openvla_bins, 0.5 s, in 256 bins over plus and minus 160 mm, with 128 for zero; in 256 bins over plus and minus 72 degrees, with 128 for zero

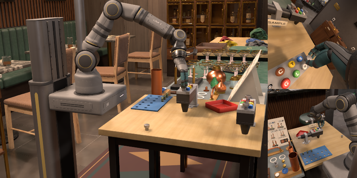R 212 -18 1425, 3 96 27, -3 27 -96, 15, tips 13 25 104, 20 53 105, 5 52 105. Base. Camera 488, -3 -97 -25

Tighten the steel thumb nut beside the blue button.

128 128 129 129 172 140 58 127 117 131 128 132 129 129 133 130 128 128 128
